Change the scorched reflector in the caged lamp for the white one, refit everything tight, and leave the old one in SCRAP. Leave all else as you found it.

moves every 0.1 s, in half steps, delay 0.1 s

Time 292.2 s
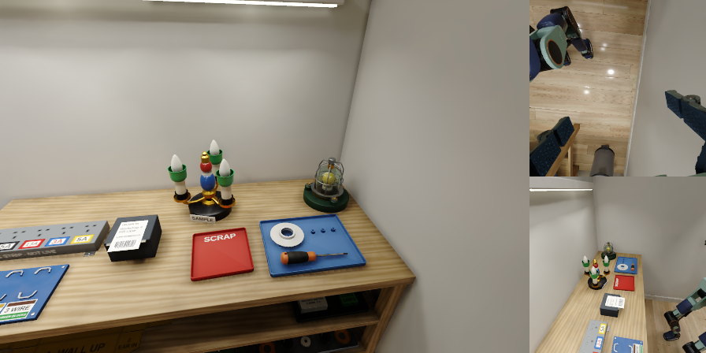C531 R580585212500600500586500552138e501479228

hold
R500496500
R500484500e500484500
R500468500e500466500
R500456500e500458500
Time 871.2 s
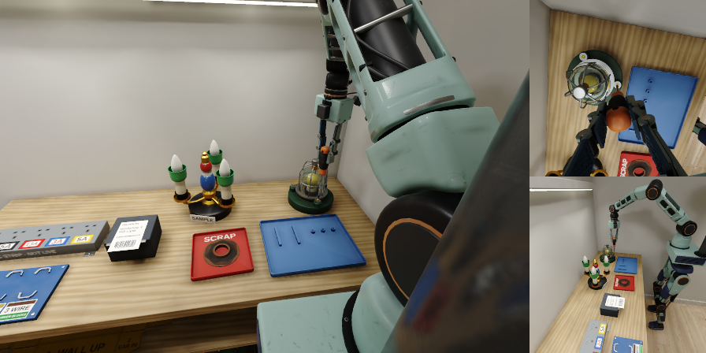C531 R550586433500600500567500426031e526480356

R499500503499382498500
R499500503500384500500
R498500501498384501500e526494499
R500500500500384500500
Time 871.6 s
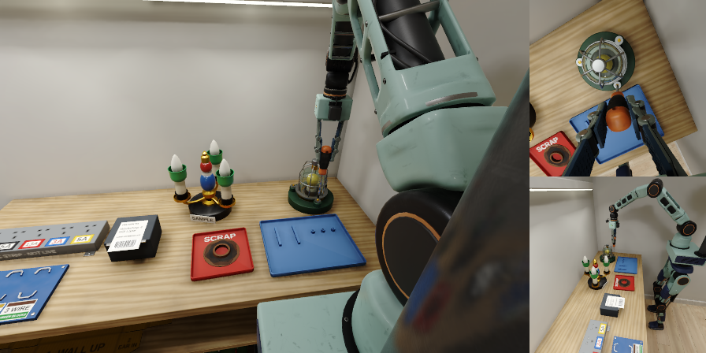C531 R549586434500600500599500517031e535478355

R498500501500382500500
R497500499499384498500
R497498499500384500500
R497498499500382500500
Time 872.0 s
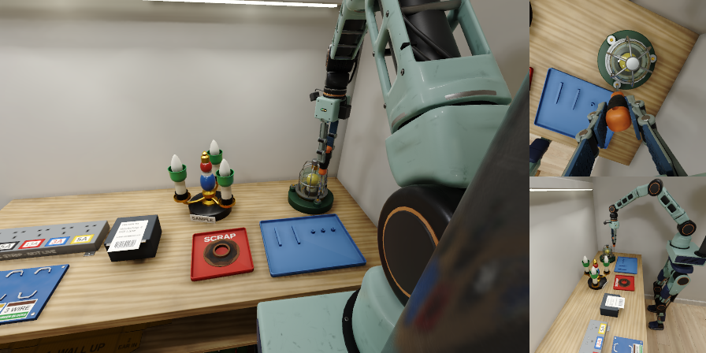C531 R549586434501600500558500581031e540477355

R500500500500382500500
R497500499500382500500
R497502499500390500500
R499510498500432500500
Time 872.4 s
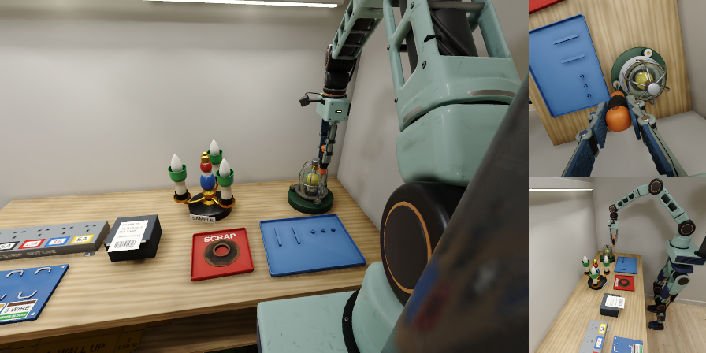C531 R549586433500600500473500596031e547476355

R499518498500484500500
R500514500500546500500e478506505
R499512503500594500500
R499510503500616500500
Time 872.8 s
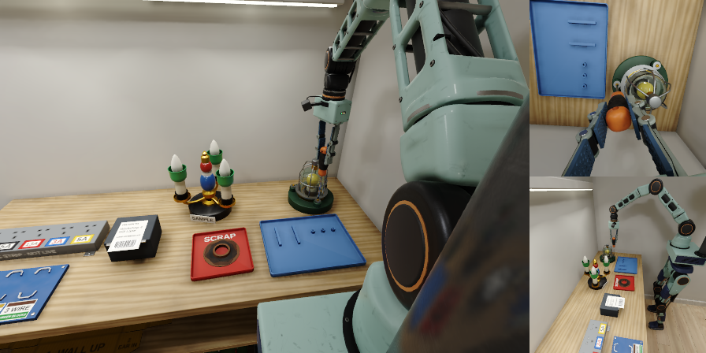C531 R549587433500600500468500595031e546477355

R501510502500620500500
R503510501501622502500
R501510502500620500500
R500510500500620500500
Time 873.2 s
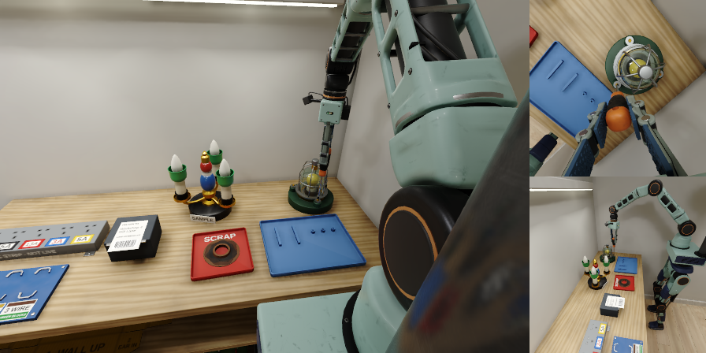C531 R549587433500600500543500590031e541478356

R500510500502622499500
R500510500502620499500
R500510500500620500500e459510506
R500510500500620500500
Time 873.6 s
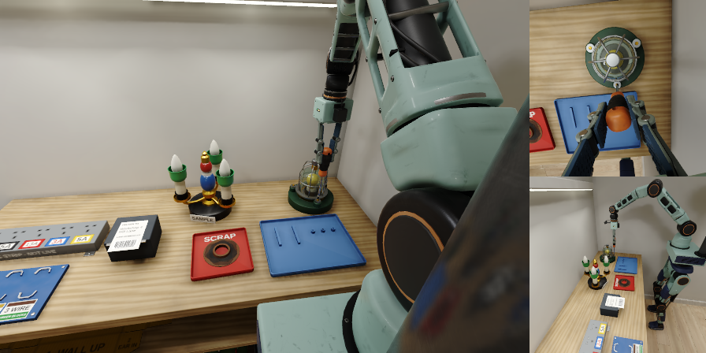C531 R550587433500600500597500523031e535479356

R499510498502620499500
R499510498502620499500
R500510500500622500500
R498510501500620500500
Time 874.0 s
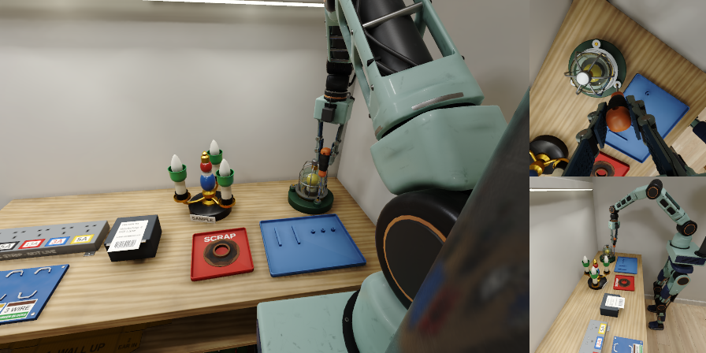C531 R550587433500600500579500439031e527480356

R497510499499620498500
R497510499501620497500e458522504
R497510499500620500500e458524504
R498510501500620500500
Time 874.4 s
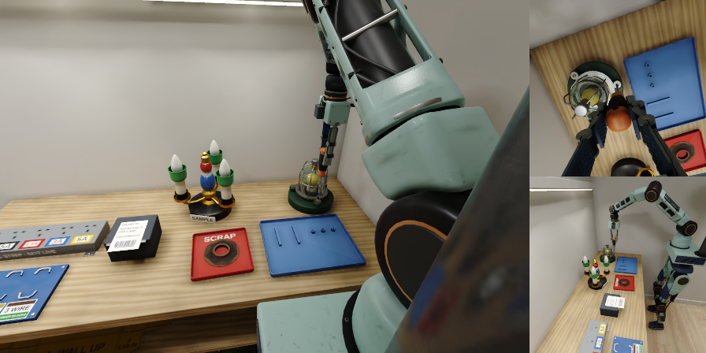C531 R550587433500600500502500400031e520484357

R496510502499620498500
R496510502499620498500
R496508502499612498500
R498500501499572498500
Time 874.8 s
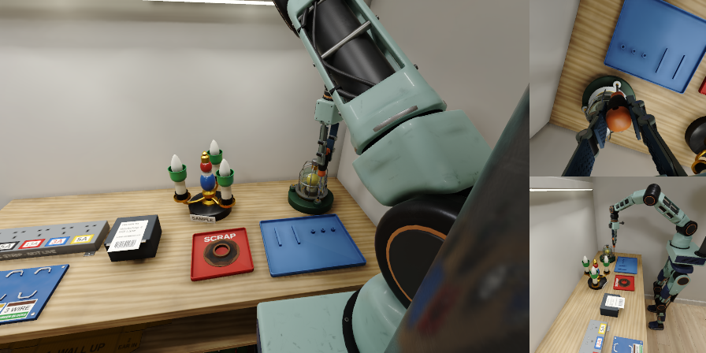C531 R549587433500600500423500436031e514488358

R498492501499518498500
R500490500500456500500
R502492499500406500500
R503496501500386500500e524480496
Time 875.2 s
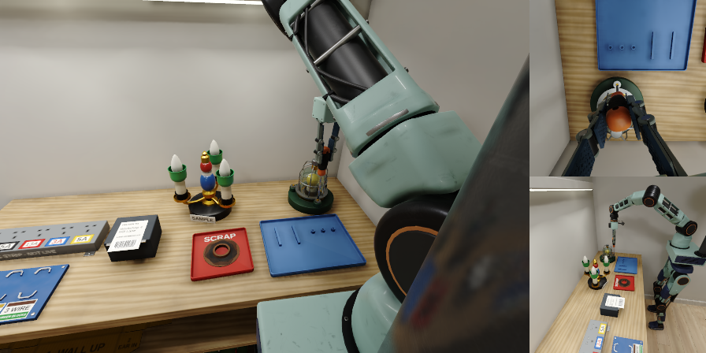C531 R549586433500600500414500449031e513488358

R503498501500382500500
R500498500500382500500
R503498501500384500500
R501500502500384500500
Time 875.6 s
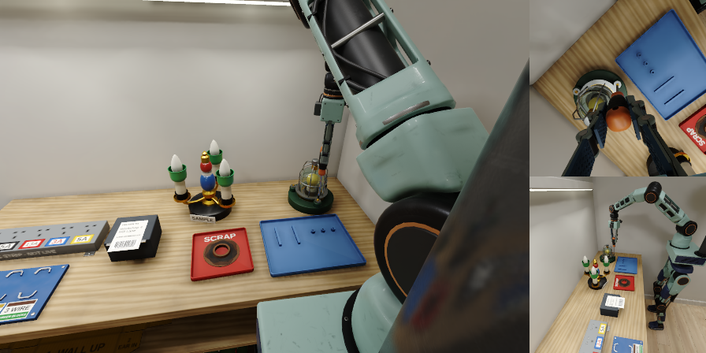C531 R549586433500600500495500400031e520483356

R501500502500382500500
R501498502500382500500e527488497
R501498502500382500500
R501500502500382500500
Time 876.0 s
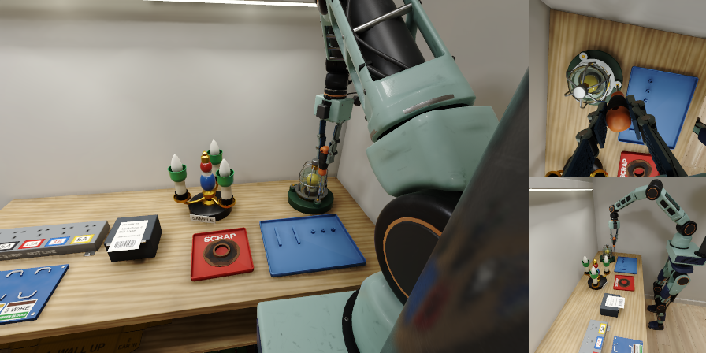C531 R550586433500600500567500426031e525480356

R501500502500382500500
R498500501500382500500
R496498502499384498500
R498500501499382498500
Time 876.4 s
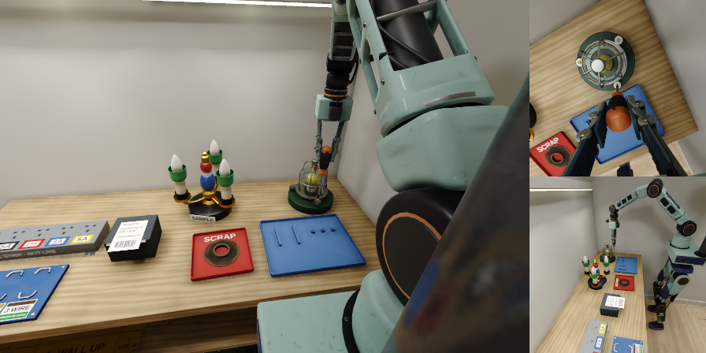C531 R550586433500600500600500506031e533478355

R498500501498384501500
R498500501498382501500e526496499
R498498501500382500500
R496498500500382500500
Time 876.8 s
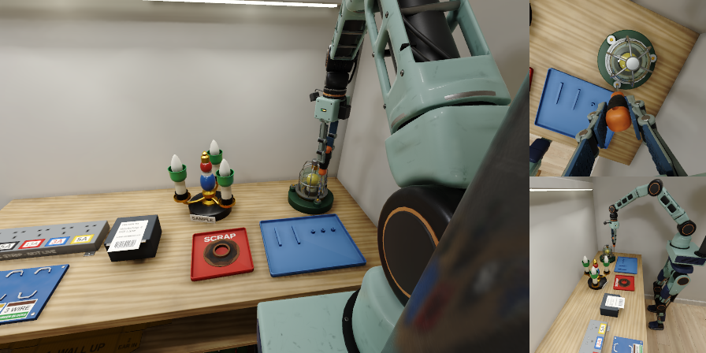C531 R549586434500600500558500581031e539477355

R499500498500382500500
R499500498500382500500
R499500498500392500500
R499500498500432500500
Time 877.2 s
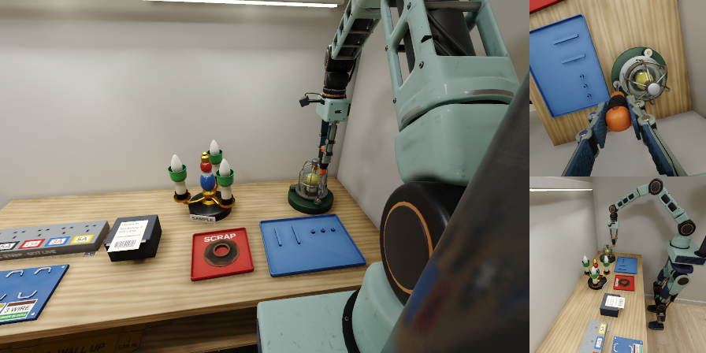C531 R549586433500600500473500596031e546476355

R500500500500474500500
hold
hold
R499510498
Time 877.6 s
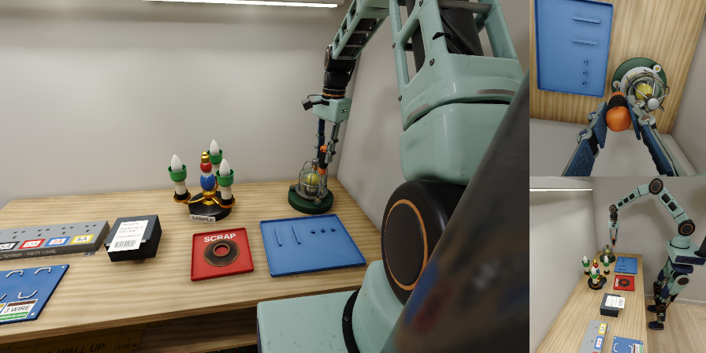C531 R548586433500600500445500583031e548476354

R499518498500508500500
R502514499500550500500
R503510501500594500500
R501508502500614500500e462506504
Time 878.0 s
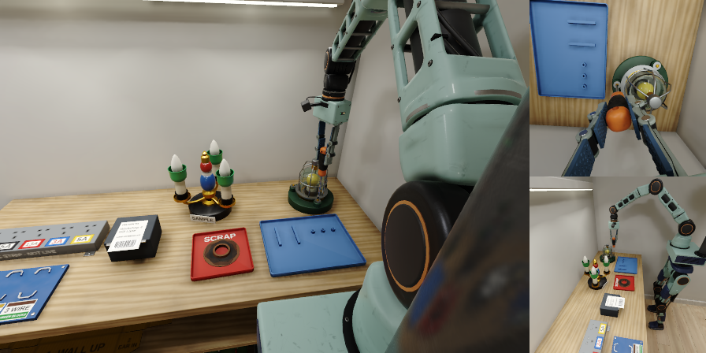C531 R549587433500600500459500591031e547477355

R501508502500618500500e459506506
R501508502500620500500
R500508500500620500500
R500508500500620500500
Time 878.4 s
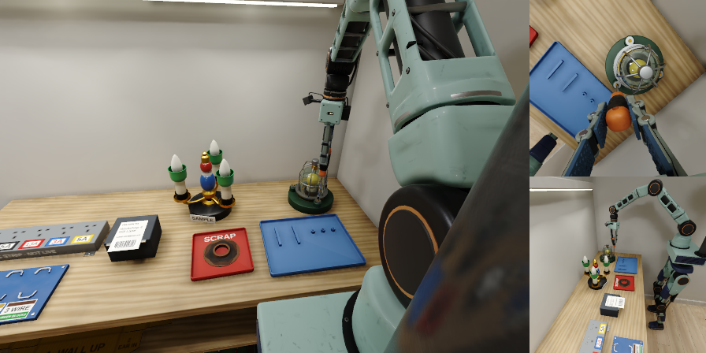C531 R549587433500600500552500585031e539478356

R500510500500620500500
R500510500500620500500
R499510498500620500500
R499510498500620500500
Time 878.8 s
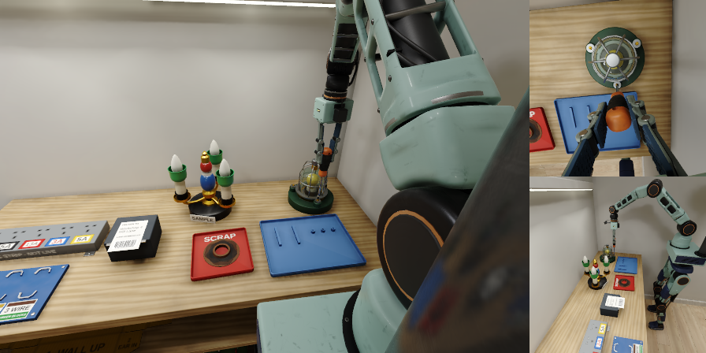C531 R550588433500600500599500513031e532479356

R499510498500620500500e460514503
R499510498500620500500
R497510499499620498500
R497510499499620498500
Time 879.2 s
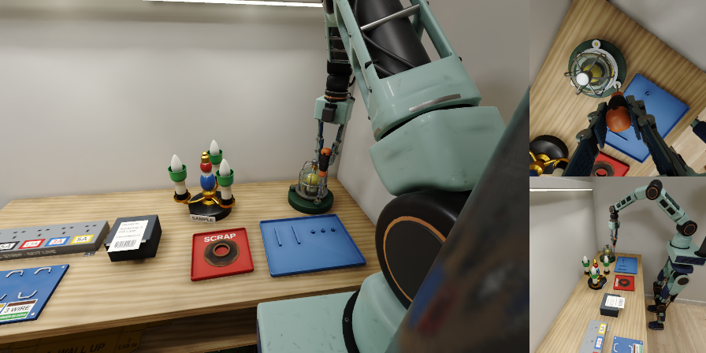C531 R550588433500600500572500430031e525482357

R497510499500620500500
R497510499502618499500
R497510499500618500500
R496510502500620500500e460526505
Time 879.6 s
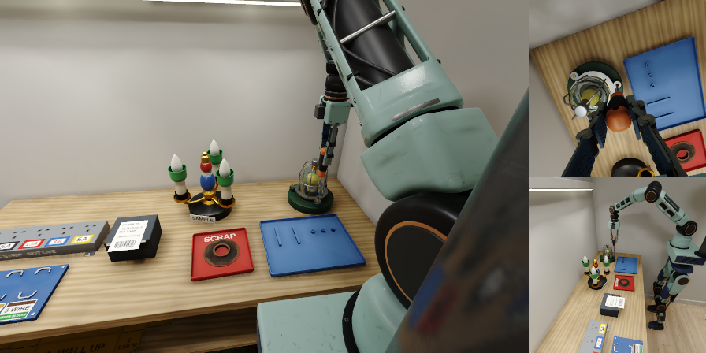C531 R550588433500600500502500400031e520484357

R496510502499620498500
R496510502499620498500
R496508502499610498500
R498500501500568500500
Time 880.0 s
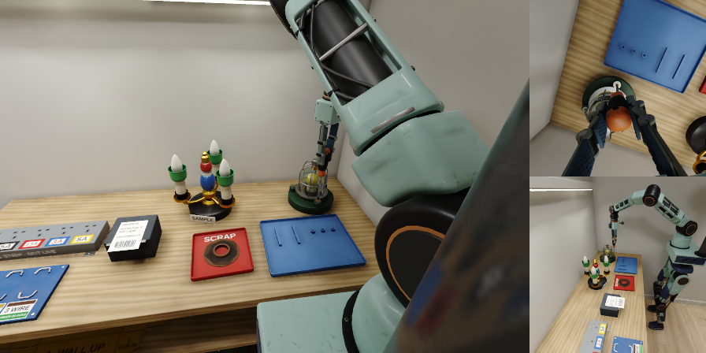C531 R549588433500600500417500445031e512490358

R498490501499516498500
R500490500500456500500
R502494499500408500500
R504498498500386500500e522480495
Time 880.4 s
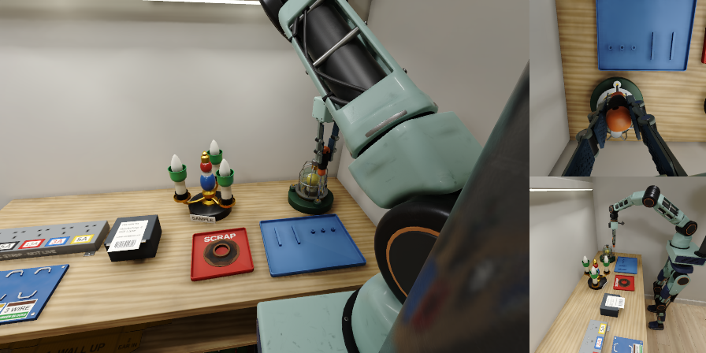C531 R549586433500600500414500449031e512489358

R500498500500382500500
R500498500500382500500
R503498501500382500500
R503500501500382500500
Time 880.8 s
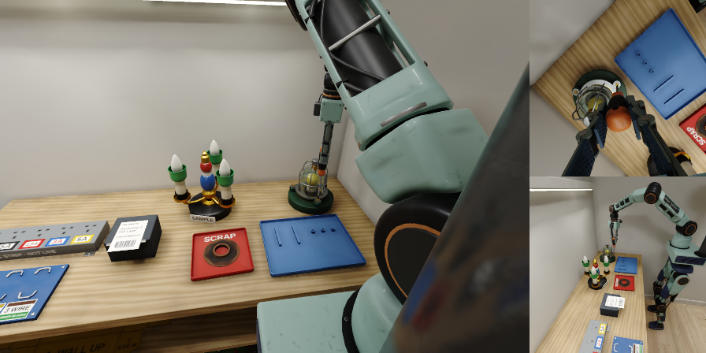C531 R549586433501600500496500400031e520483356

R501500502500384500500
R501498502500382500500
R501498502500382500500e528490498
R501498502498382501500
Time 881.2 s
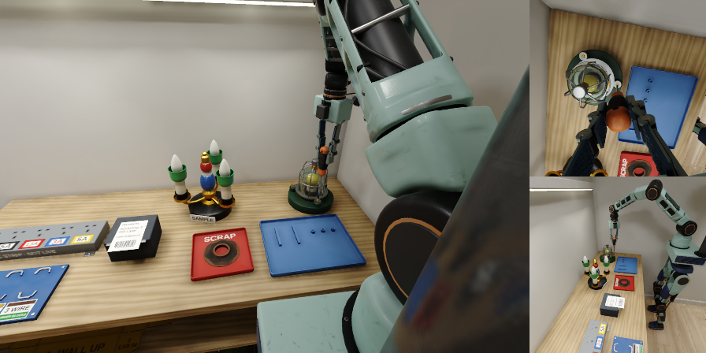C531 R550586433501600500567500426031e525480356

R499500503498384501500
R501500502500382500500
R500500500500382500500
R498498501500384500500
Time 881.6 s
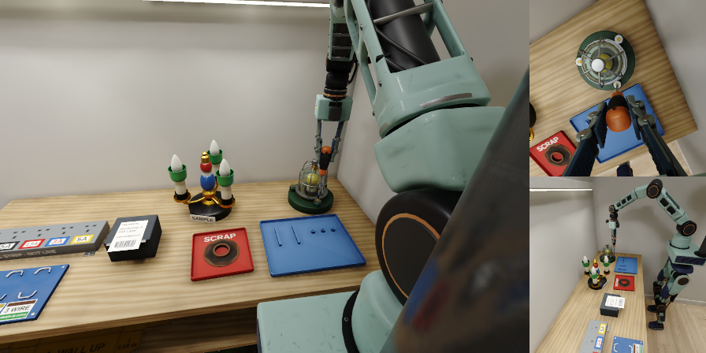C531 R550586433500600500599500517031e534478355

R498500501500382500500
R498500501500384500500
R497500499500384500500e523496498
R497498499500382500500
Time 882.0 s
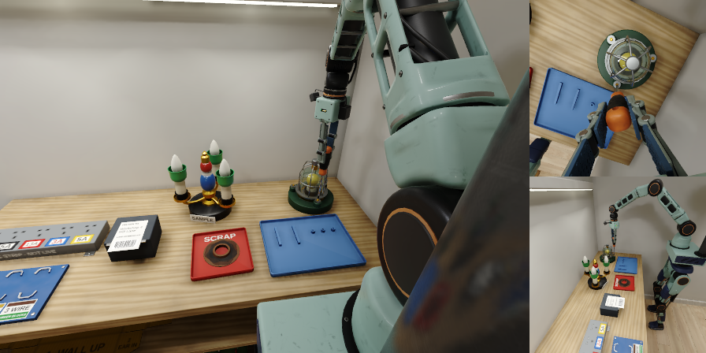C531 R549586433500600500558500581031e539477355

R497500499500384500500
R500500500500382500500
R499502498500390500500
R499510498500432500500
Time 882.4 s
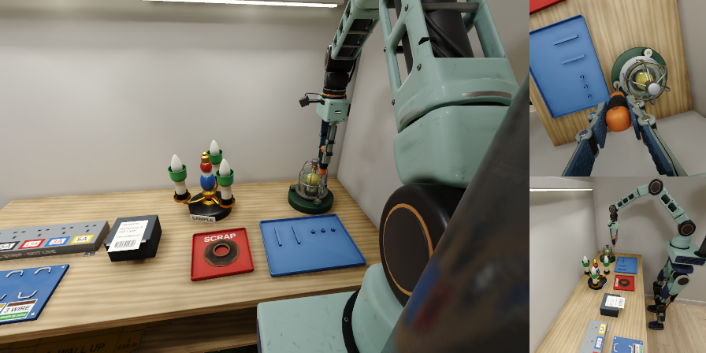C531 R549586433500600500473500596031e545477355

R500518500500486500500
R500514500500544500500
R501508502500592500500
R501508502500614500500
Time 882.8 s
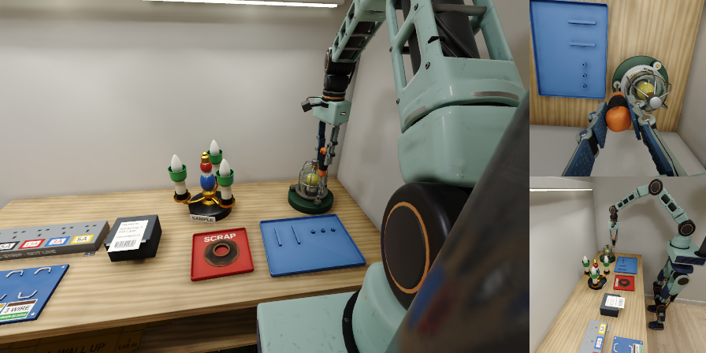C531 R549588433500600500458500591031e547477355

R501508502500616500500
R500508500502618499500e460504503
R500508500502618499500e458506504
R500510500500620500500e462508504
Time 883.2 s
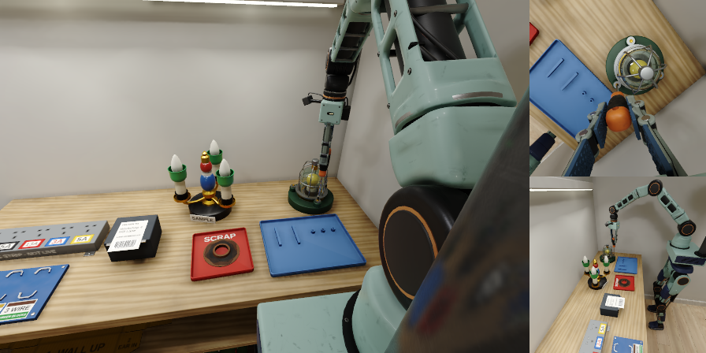C531 R549588433500600500551500586031e538478356

R500510500500618500500
R500510500500618500500
R500510500500618500500
R500510500500618500500
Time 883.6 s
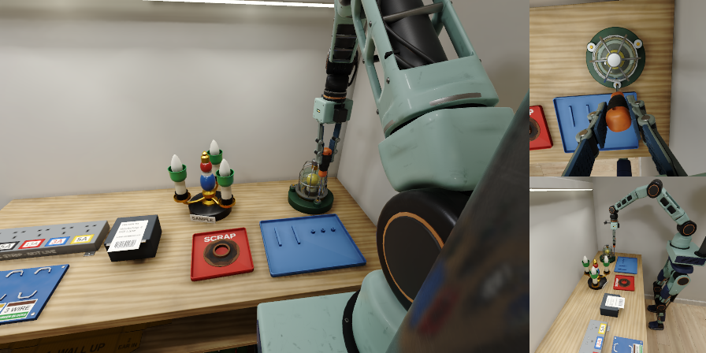C531 R550588433500600500599500516031e532480356

R499510498502618499500
R499510498502618499500
R499510498500620500500e460516505
R500510500500620500500e459520506
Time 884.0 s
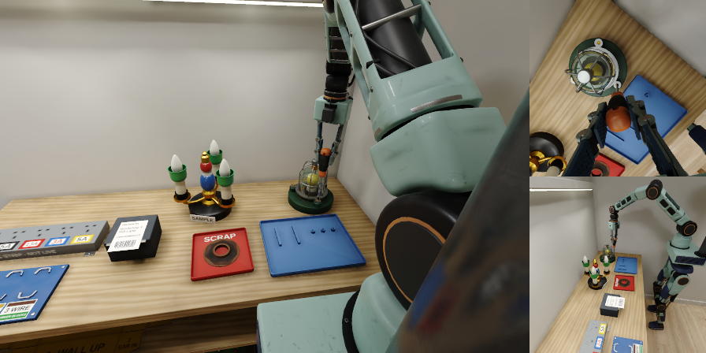C531 R550588433500600500582500443031e527481356

R497510499500614500500
R497510499500588500500
R498510501500560500500
R501500502500484500500
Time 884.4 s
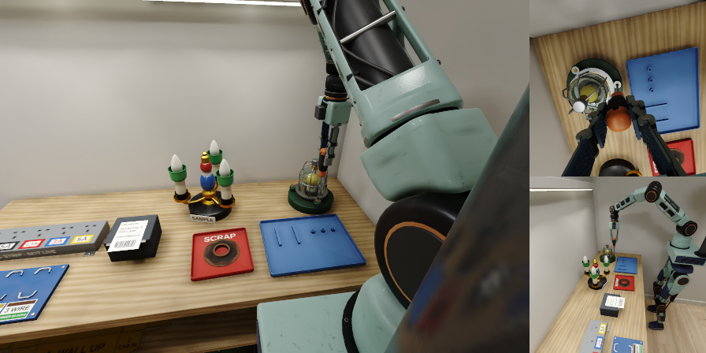C531 R550588433500600500516500401031e520484357

hold
hold
hold
hold
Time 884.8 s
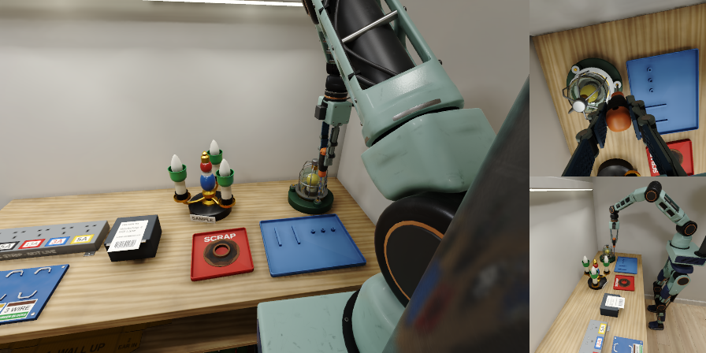C531 R550588433500600500527500404031e521483357

R500490500
R501478497500496500500
R502464490500486500500
R502466479497476499500
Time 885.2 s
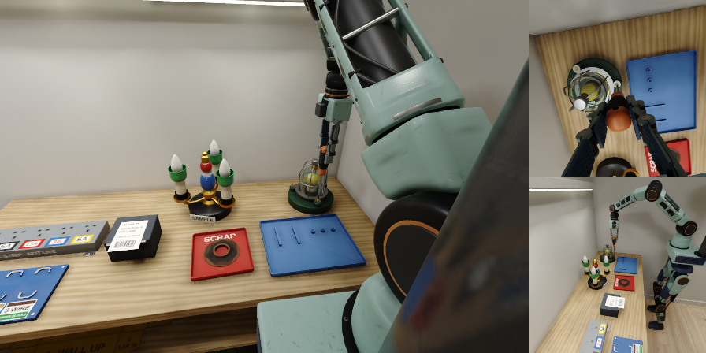C531 R550585432500600500530500405031e521482356

R496484471490462498500
R491502465482450495500
R487516457475440494500
R484522450470432492500
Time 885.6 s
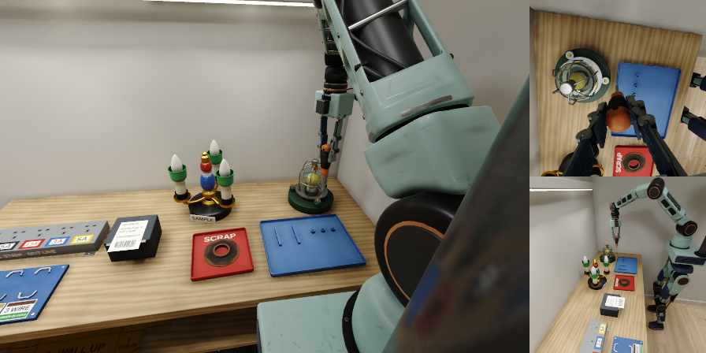C531 R549582426504600491558491419031e522479354

R485524448470428492500
R485522448472426491500e465510496
R484522446470426492500
R485520448470428492500
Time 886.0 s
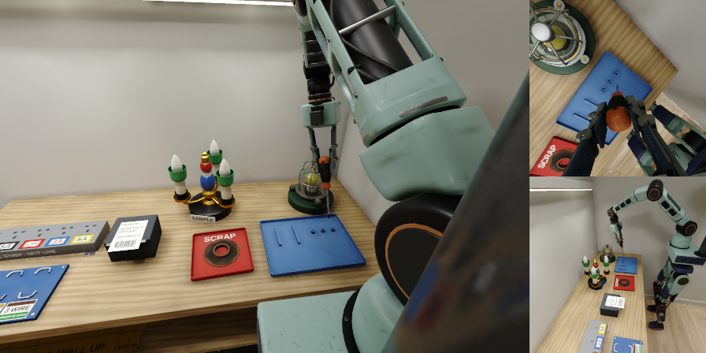C531 R545588412522594474592471473031e515482353

R486522449470426492500
R484522450472428491500
R483522448469426490500
R484520450470426492500
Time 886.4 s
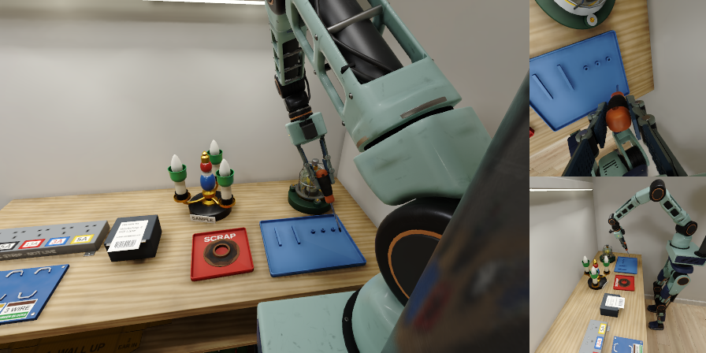C531 R542592403541587472590465525031e509481350

R484522450470426492500
R484520450472428491500
R484522450470428492500
R484522450470428492500
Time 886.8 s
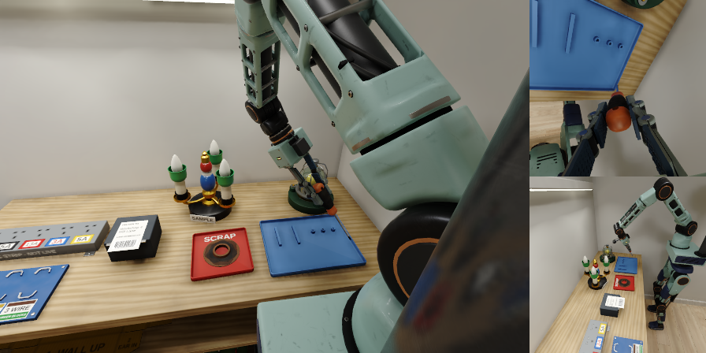C531 R539598390562577485552474581031e499479341

R484520450472428491500
R482520451472430491500e464490455
R485518456474438492500e468494459
R489516466478448495500e478494466
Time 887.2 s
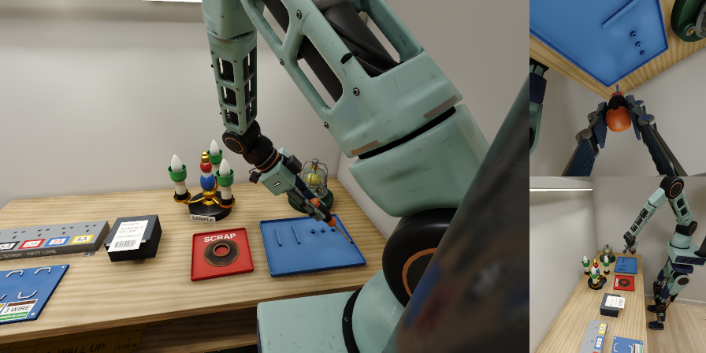C531 R536602381570572503507489599031e494477334

R491512476483464497500e489494476
R493506485490478498500
R498502495495490498500
hold
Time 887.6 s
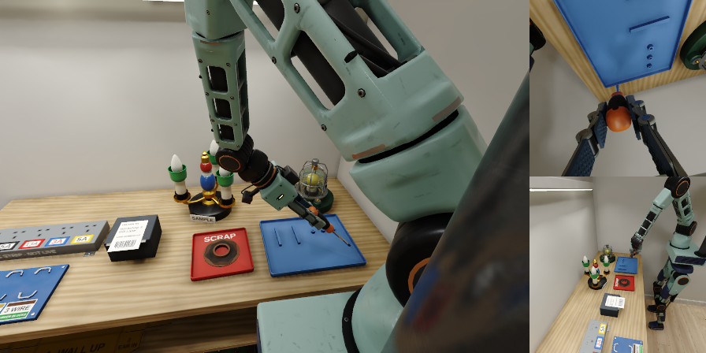C531 R534604376570571513482500598031e490475328

R500500500
hold
R500502500
R499512498
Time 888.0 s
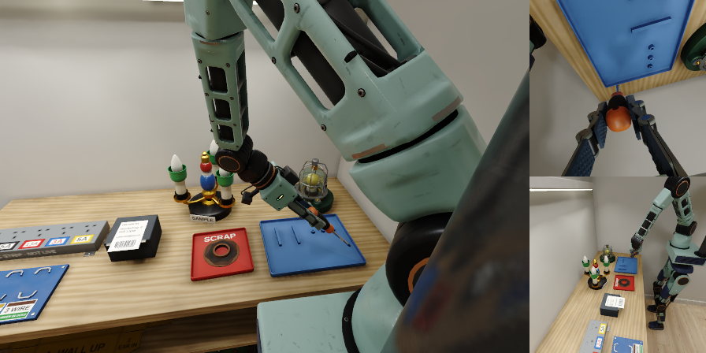C531 R534604376570571513482500598031e490476328

R495522498500502500500
R490534498
R486544498
R479548498
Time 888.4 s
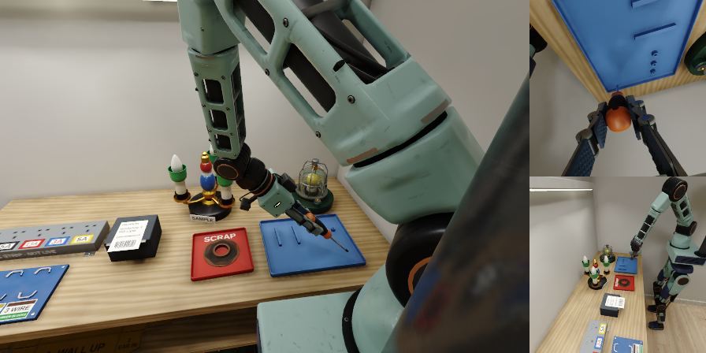C531 R533610376570570512483500599031e488479330

R474548496
R472550497
R477552497502500504500
R481552498
